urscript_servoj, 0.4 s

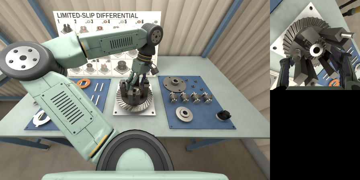R joints -57 116 76 118 55 107 71, 562 -6 97, -22 22 -95, -67 68 31, 89. Torso joints 589. Base. Head 0 50. Camera 233 0 458, 64 0 -77, 0 -100 0
servoj([-0.9939, 2.0191, 1.3204, 2.0549, 0.9571, 1.8649, 1.2308])
rq_move(66)
set_torso([0.589])
set_base([0.000, 0.000, 0.0000])
set_head([0.0008, 0.8732])

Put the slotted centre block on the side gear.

servoj([-0.9032, 2.1242, 1.2161, 1.8810, 0.8437, 1.9753, 1.2629])
set_torso([0.590])
set_base([0.000, 0.000, -0.0002])
